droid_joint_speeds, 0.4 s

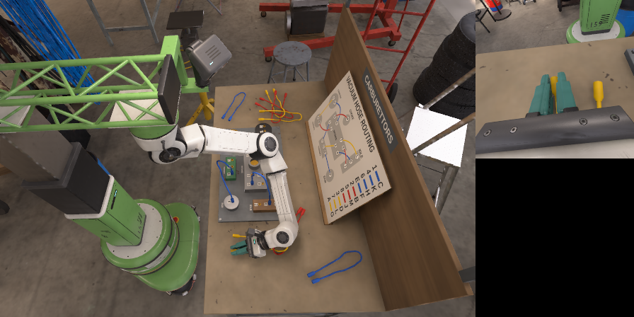R joints -25 62 124 84 -121 -78 -58, 510 -209 28, -85 -11 -51, -12 99 0, 12. Torso joints 482. Base. Camera 592 -495 1125, -5 55 -84, 100 0 -7

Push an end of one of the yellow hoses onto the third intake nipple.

[-0.06, 0.30, -0.12, 0.50, 0.09, 0.14, -0.40, 1.00, 0.003, 0.000, 0.000, 0.000]
